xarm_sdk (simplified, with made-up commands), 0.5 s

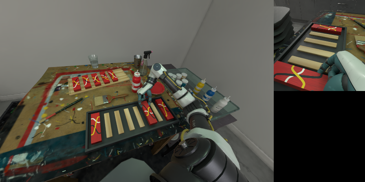R 348 -359 46, -54 20 -82, 33 94 1, 24, tips 17 20 124, 16 73 125, 6 45 63, -10 43 56, -22 42 51. Base. Head -39 37. Camera 127 -57 510, 52 -50 -69, -62 -78 10
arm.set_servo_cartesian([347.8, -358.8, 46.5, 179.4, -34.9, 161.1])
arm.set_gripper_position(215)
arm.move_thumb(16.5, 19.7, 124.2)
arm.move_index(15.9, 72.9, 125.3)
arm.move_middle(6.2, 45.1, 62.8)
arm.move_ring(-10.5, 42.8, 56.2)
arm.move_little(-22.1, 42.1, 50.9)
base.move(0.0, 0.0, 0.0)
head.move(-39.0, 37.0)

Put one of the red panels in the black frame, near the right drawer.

arm.set_servo_cartesian([348.1, -358.3, 31.0, 179.4, -34.9, 161.2])
arm.set_gripper_position(79)
arm.move_thumb(20.1, 55.0, 112.0)
arm.move_index(20.0, 39.1, 112.2)
arm.move_middle(6.2, 44.9, 63.4)
arm.move_ring(-10.7, 43.1, 56.1)
arm.move_little(-21.4, 41.3, 51.5)
